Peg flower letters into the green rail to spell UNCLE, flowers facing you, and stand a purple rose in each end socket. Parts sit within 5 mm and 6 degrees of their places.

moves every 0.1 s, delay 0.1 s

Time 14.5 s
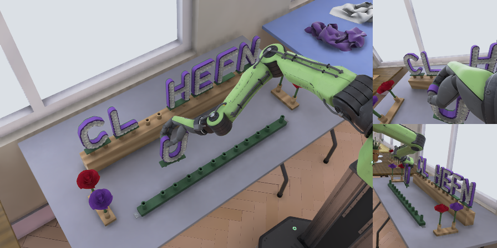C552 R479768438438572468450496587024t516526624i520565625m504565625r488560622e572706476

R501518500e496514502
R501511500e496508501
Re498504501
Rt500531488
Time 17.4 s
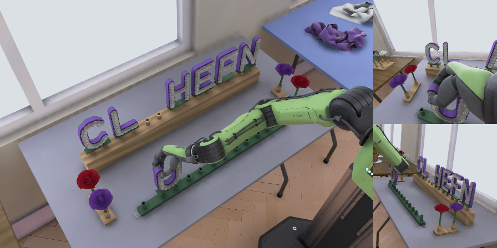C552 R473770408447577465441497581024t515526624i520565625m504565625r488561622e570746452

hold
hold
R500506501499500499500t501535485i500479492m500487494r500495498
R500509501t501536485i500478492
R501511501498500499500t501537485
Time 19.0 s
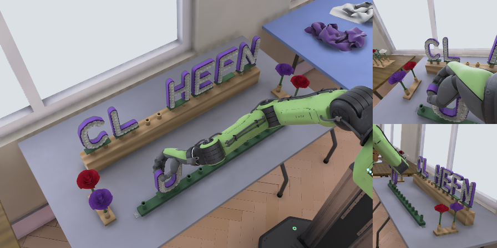C552 R474775408448576462440499580024t517525624i522565626m504565625r488561622e572747452

R501500499500500500500t500497500i501503500m500503500r500504500
R501497499t500496500i500504500m500504500r500505500
R501494500500500501500t499490500i499512500m500512500r500511500
R501490500500500502500t498484500i499519500m500519500r500517500
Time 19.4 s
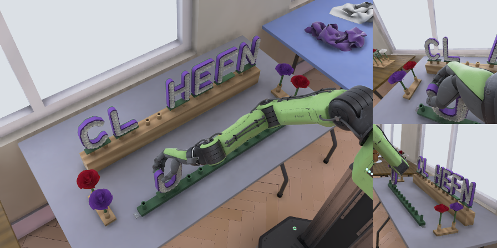C552 R474775408448576462440499580031t517522624i523568626m504568625r488564622e572747452

R499485501500498504500t498485500i499517500m500517500r500522500
R498475502501496507500t499491500r500515500
R496466504501494510500r500509500
R493464509502492512500
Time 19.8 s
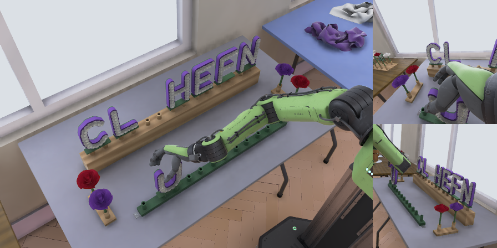C552 R474769408444573461438495579066t515506625i522587626m504587625r488586622e572743456

R490470516502489511500
R487488526501488507500
R485505534500489502500
R484517540500491497500
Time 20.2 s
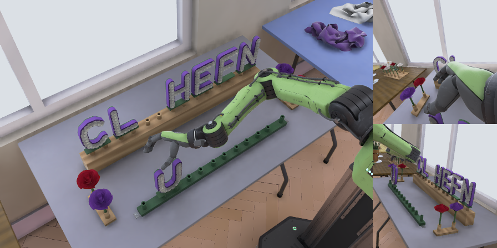C552 R470757415440566455429484569068t515505625i521588626m504588625r488589622e569723471

R485522544500493495500
R486522546499494494500
R488519546498494494500
R491513543498493494500
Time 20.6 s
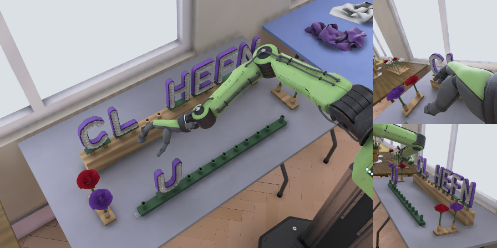C552 R464766435451569447421490560068t515505625i521588626m504588625r488589622e565704476

R495509540498492495500
R498505536498491496500
R501502534498491496500
R503500529499493497500
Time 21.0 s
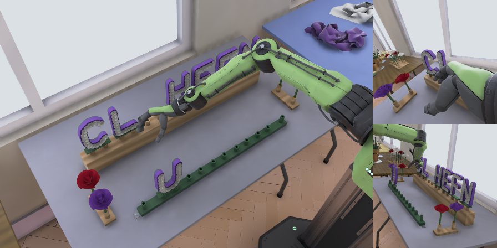C552 R462769449461570440414496552068t515505625i521588626m504588625r488589622e564701477

R504500524499495497500
R503500513
R501500504
R500500500
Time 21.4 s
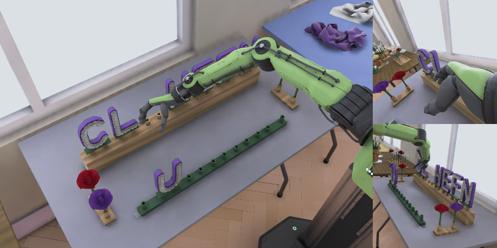C552 R464770459468570436411501545068t515505625i521588626m504588625r488589622e564700477

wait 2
R500496499e499495500
R500489499e499488500
R500480499e499481500
R501474500e499475500
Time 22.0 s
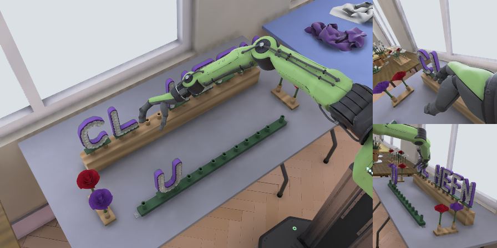C552 R464767459468570436411501545068t515505625i521588626m504588625r488589622e564695477

R501469500e497471499
R502471500e498472499
R502474499e499475500
R503477499e500477500
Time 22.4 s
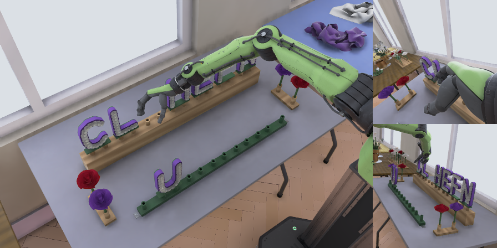C552 R463756459469570436410501544068t515505625i521588626m504588625r488589622e563687476

R503476500e500477500
R502475500e500476500
R502476500e500477500
R502482499e502482501
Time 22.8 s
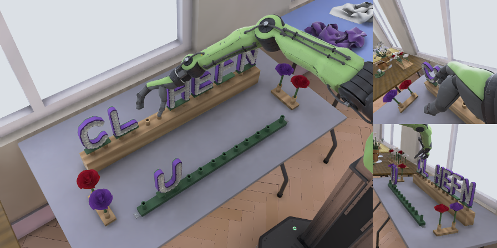C552 R464747459469570436410501544068t515505625i521588626m504588625r488589622e563677476

R502491499
hold
hold
hold
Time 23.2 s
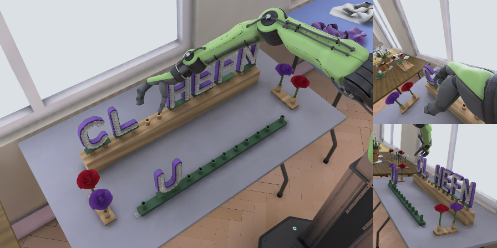C552 R464742459469570436411501545068t515505625i521588626m504588625r488589622e564672477

hold
hold
B499500493
B495500480
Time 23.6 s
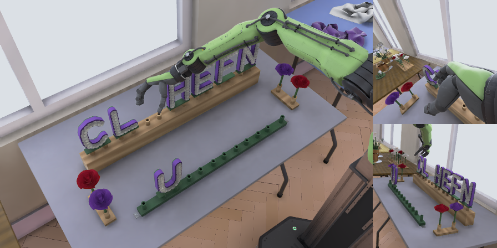C552 R464742459468570436411501545068t515505625i521588626m504588625r488589622e564672477

R501500502 B490500462
B486501447
B484501435
R503499502 B482501429
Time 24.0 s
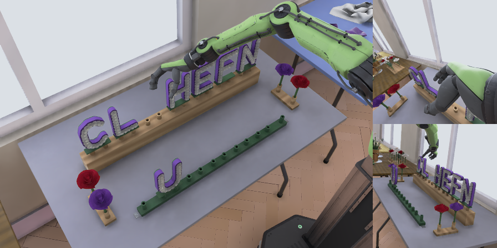C552 R478742482461570440417501555068t515505625i521588626m504588625r488589622e576672486

R501499500 B482501429
B483501432
B485501440
B487501452
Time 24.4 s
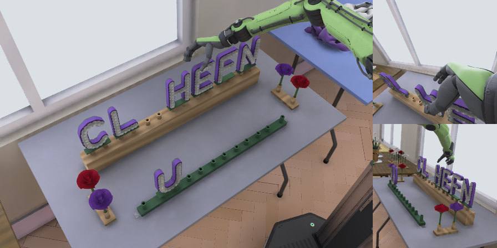C552 R509742517450570449429501571068t515505625i521588626m504588625r488589622e606672501

B492500468
R498499498 B496500485
R496499496
R496500496
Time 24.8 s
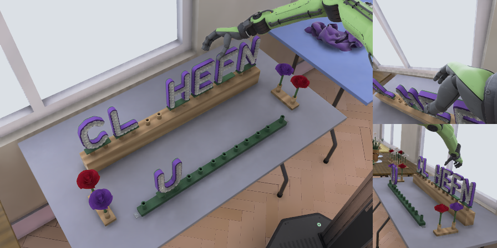C552 R523742529446570453435501576068t515505625i521588626m504588625r488589622e622672506

hold
hold
hold
R505500507
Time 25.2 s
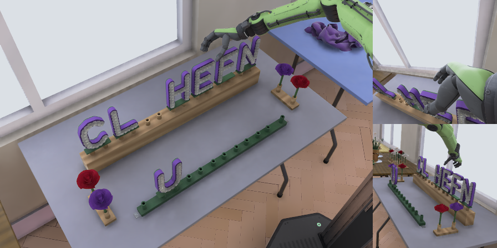C552 R522742529446570453435501576068t515505625i521588626m504588625r488589622e621672506

R509502515499500499500
R518504525499499499500
R527506532499499500500
R533505537499500500500
